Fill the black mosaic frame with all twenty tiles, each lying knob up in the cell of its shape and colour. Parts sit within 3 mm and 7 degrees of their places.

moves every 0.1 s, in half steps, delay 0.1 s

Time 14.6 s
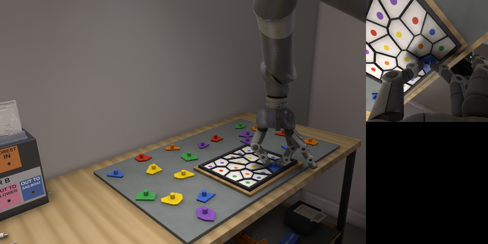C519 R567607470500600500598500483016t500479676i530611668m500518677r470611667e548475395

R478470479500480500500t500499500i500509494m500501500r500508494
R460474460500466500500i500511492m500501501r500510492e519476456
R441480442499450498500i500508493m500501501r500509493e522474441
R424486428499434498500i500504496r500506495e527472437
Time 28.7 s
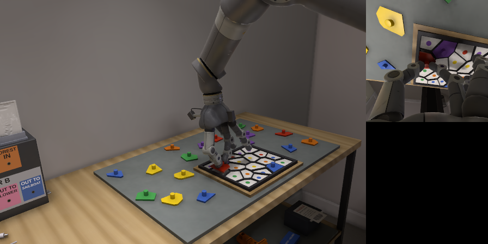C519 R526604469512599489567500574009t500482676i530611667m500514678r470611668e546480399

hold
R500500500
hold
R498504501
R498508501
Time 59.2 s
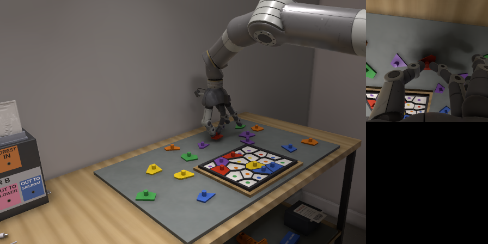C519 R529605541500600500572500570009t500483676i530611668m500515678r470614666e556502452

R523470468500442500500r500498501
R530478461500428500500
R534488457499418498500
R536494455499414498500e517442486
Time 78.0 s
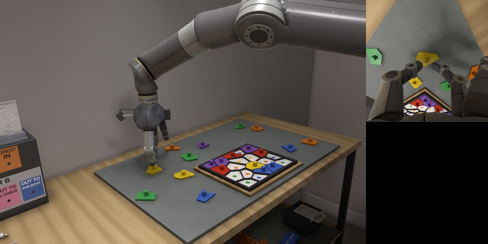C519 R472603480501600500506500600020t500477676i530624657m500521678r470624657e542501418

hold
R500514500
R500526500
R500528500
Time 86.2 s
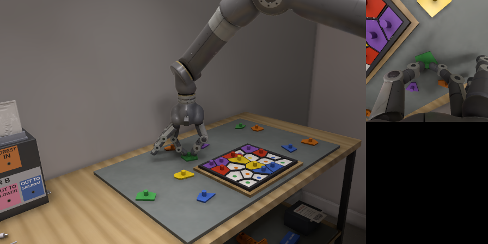C519 R501610501500600500400500509009t500482676i530615664m500515678r470618662e554485439

Ri500496503
Ri500497502r500495503
R502494499
R503480497500502500500
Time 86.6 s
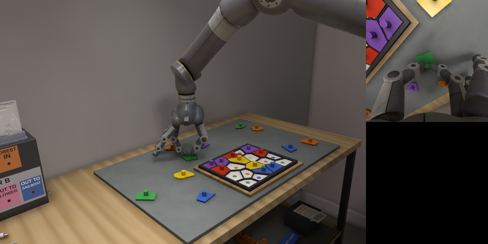C519 R501609501500600500400500509010t500482676i530611667m500515678r470612667e555484439

R505464493500506500500r500498501
R520460476500518500500
R537464457500534500500
R554470433500554500500
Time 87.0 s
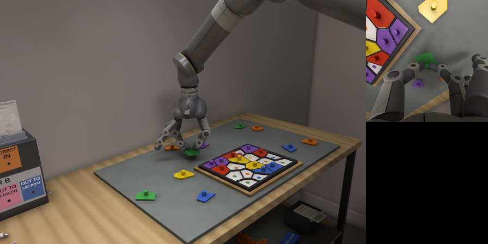C519 R505602498500600500402500520010t500482676i530611667m500515678r470611667e556478436

R568480419500566500500e511434424
R575490408499574498500e512440419
R580494405499578498500e516446421
R576500410499574498500e515456426
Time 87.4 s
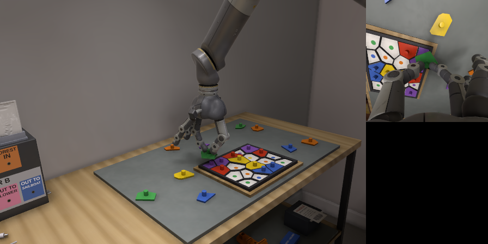C519 R520598479499600501425499566010t500482676i530611667m500515678r470610667e559463421

R570504418499566498500e514468435
R555512435499552498500e507482451
R539520453499538498500
R524526473499524498500
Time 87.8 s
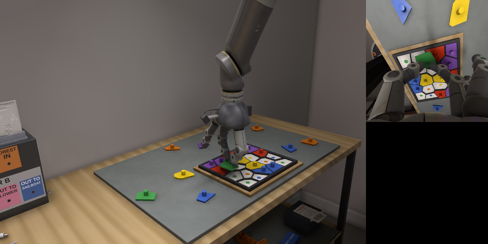C519 R534600463499600501463499593010t500482676i530611667m500515678r470610667e563455407

R511526488499510498500
R503516495
R502506499499500498500
R500500500
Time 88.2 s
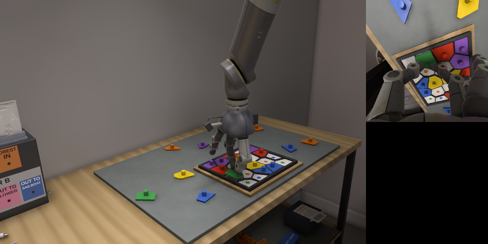C519 R536604460500600500470500595010t500482676i530611667m500515678r470610667e561457405

hold
hold
hold
R500504500
R500508500
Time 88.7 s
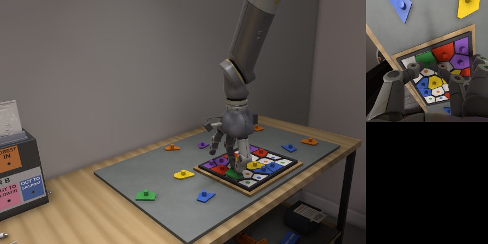C519 R536604460500600500470500595010t500482676i530611667m500515678r470610667e561457405

R500510500
R500510500501500502500
R500506500
hold
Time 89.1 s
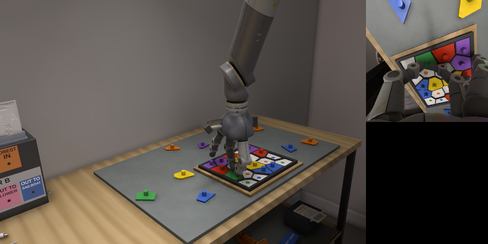C519 R536606460500600500470500595010t500482676i530611667m500515678r470610667e560458406

hold
R500502500t500501499m500498499
Rt500501500m500499500
Rt500498500m500501500
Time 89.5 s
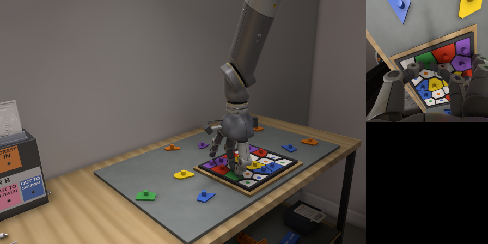C519 R536607460500600500470500595011t500482675i530611667m500516678r470610667e560458406

Rt500497500m500503500
R500500500t500495500m500504500
R500496500
R499486498
R493474498t500499500i500506496m500501500r500506496
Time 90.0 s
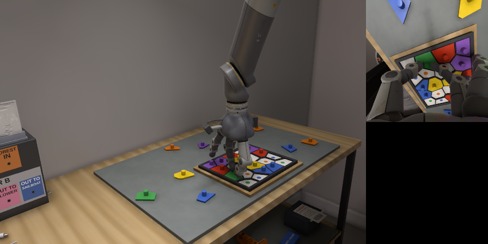C519 R536606460500600500470500595018t500478675i530611667m500519678r470610667e561457406

R474470493i500510493m500501500r500510493
R453472486i500511492r500510493
R428480478499498498500i500507494r500508494
R412488474i500504496r500505496
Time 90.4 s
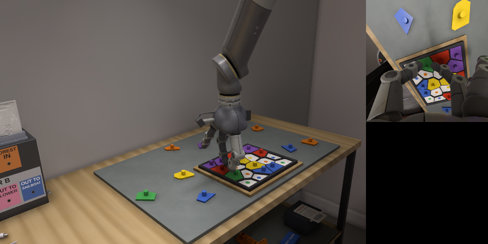C519 R528600458500600500470500595019t500477675i530622660m500520678r470620661e561456402

R401492472500498500500i500502498r500503497
R396496470501496502500i500505496
R394498467e467546472
R392500469500498500500e467552478
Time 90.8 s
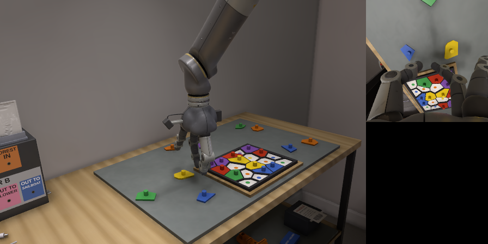C519 R503598450500600500468500595020t500477675i530624658m500520678r470624657e554466394

R392502469500496500500i500501499e469554487
R396504470e469556494
R406508473500498503500e472556497
R416514475500498503500
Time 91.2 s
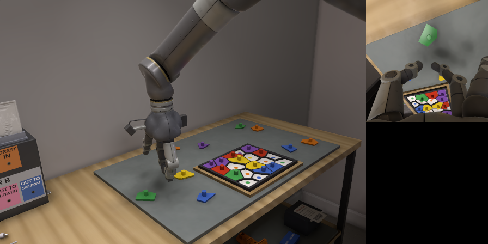C519 R480599444501600500466500594020t500477675i530625657m500520678r470624657e546479392

R437520482500498503500
R457520488500498503500
R481512495
hold
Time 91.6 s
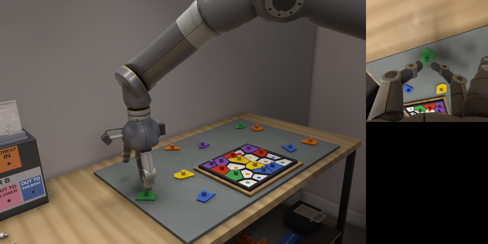C519 R470603440501600500465500594020t500477675i530625657m500520678r470624657e543488393

hold
hold
R498514501
R498526501
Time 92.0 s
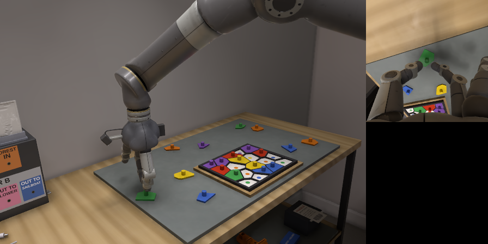C519 R470603440500600500465500594020t500477675i530625657m500520678r470624657e543487393

R501528502
R500520500t500503501m500495500
R502514499t500504501
Rt500504500m500495500
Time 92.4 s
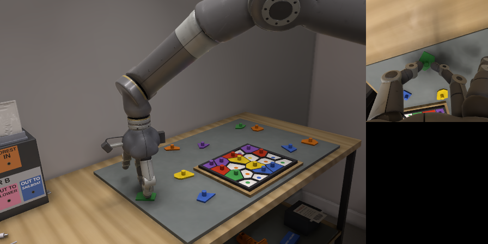C519 R470609441500600500465500594015t500479676i530625657m500517678r470624657e542491394

R500502500t500506500m500494500
Rt500506500m500494500
Rt500501499m500498499
Rt500502498i500497503m500495497r500496504
Ri500494505r500495505
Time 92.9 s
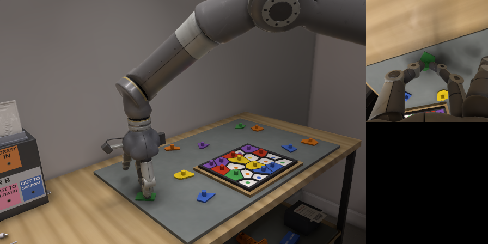C519 R470609441500600500465500594010t500482676i530625657m500515679r470624657e542491394

Rt500505499i500494505m500493498r500493506
Ri500495504
Ri500495504
Ri500495504r500496503
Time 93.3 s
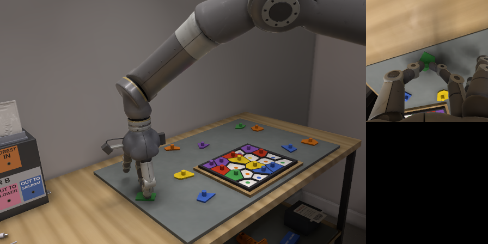C519 R470609440500600500465500594009t500482676i530618663m500514679r470617663e542491394

Ri500496503r500495503
R500496500
R503480500r500496502
R508464504500498500500
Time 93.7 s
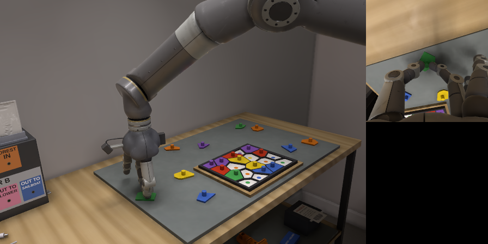C519 R470609440500600500465500594009t500482676i530614666m500514679r470612667e542491394

R529460510500494500500i500499501
R548462518500490500500
R573470526500484500500
R592480534499480498500i500502499e532436508
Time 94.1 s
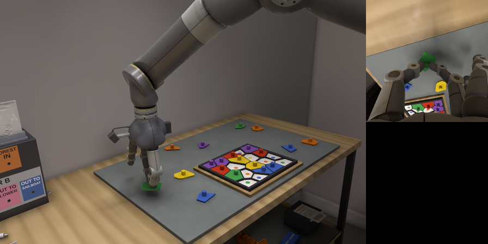C519 R478600443499600500459499591009t500482676i530613667m500514679r470610668e547477394

R603488538499478498500
R607494540502478499500i500503497
R610498540502478499500
R611500539499476498500
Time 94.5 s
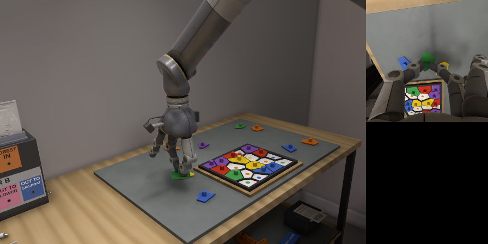C519 R501598452499600501444499583009t500482676i530613667m500514679r470610668e555464399

R610500540499476498500
R608500541500478497500
R610500540500478497500
R608500539499476498500e539466545
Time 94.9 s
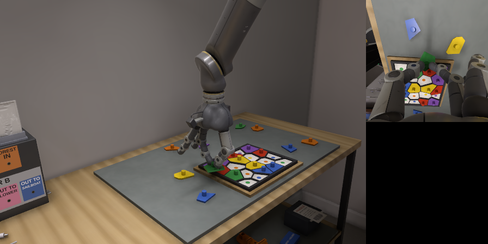C519 R525598461499600500430499572009t500482676i530611668m500514679r470610668e565453409

R610498540499476498500
R609500540500478497500
R610500540502478499500
R607500540500478500500
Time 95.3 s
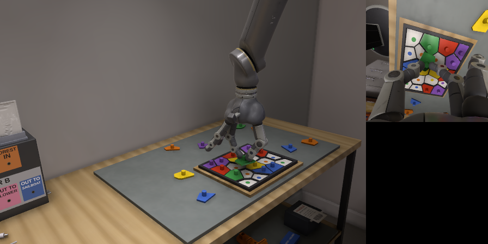C519 R549598469500600500418500558009t500482676i530611668m500514679r470610668e575447421

R601502536499478498500
R593504533499480498500
R573510526502486499500
R555518520502490499500
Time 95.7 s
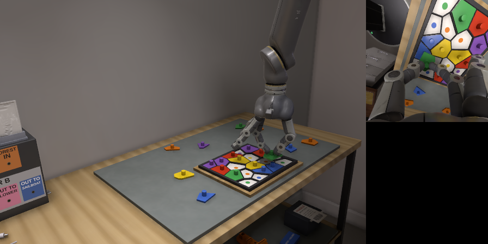C519 R569599476499600500411500545009t500482676i530611668m500514679r470610668e584444430

R533524512499492498500
R515526506
R504518502
hold
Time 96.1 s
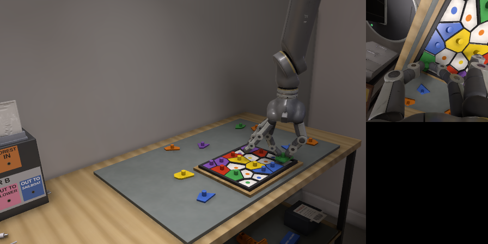C519 R577604479500600499408500539009t500482676i530611668m500514679r470610668e587446437

hold
R500502500
R500508500
R500510500
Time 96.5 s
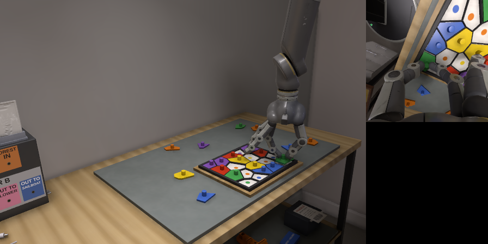C519 R577605479500600500408500540009t500482676i530611668m500514679r470610668e586447438

R500510500
hold
hold
R500500500
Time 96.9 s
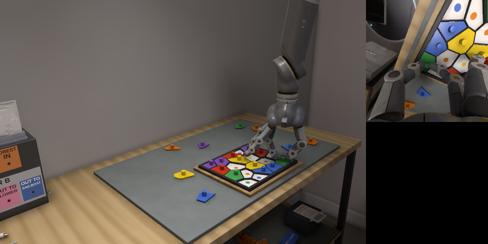C519 R577607479500600500408500540009t500482676i530611668m500514679r470610668e586447439

hold
Rt500503499i500505496m500495498
R500502500t500501500i500502499m500498500
Rt500499500i500501500m500501500
Rt500498500m500502500
Rt500496500m500503500
Rt500495500m500505500
R500498500t500494500i500507495m500506500r500507495
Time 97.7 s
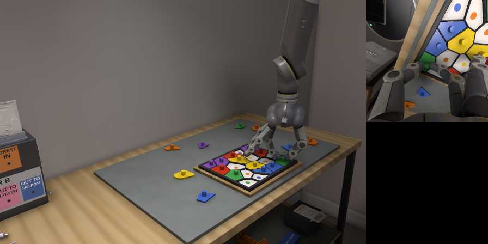C519 R577607479500600500408500540013t500480676i530610669m500517679r470610668e586448439

R501486502500498500500t500494500m500506499r500510493
R505474509500494500500t500497500m500502499r500509493e506486482
R514470527500480500500t500501500i500505496r500507495
R525474547500462500500i500505496m500499500r500505496
